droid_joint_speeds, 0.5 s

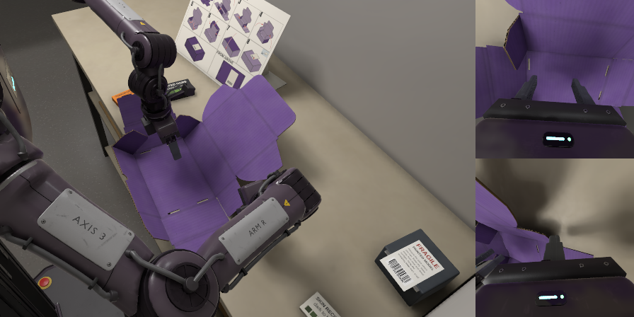R joints 46 49 -64 77 -65 5 108, 495 -207 883, 1 51 -86, -3 -86 -51, 0. L joints 67 26 -93 102 -76 -32 161, 411 44 915, 17 -3 -99, -3 -100 3, 70. Torso joints 851. Base. Camera 198 -618 1665, 35 55 -76, 87 -48 6

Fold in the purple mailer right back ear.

[0.01, -0.30, 0.03, -0.66, 0.04, 0.56, -0.39, 1.00, -0.16, -0.11, -0.12, -0.32, 0.26, -0.11, -0.26, 0.36, 0.000, 0.000, 0.000, 0.000]
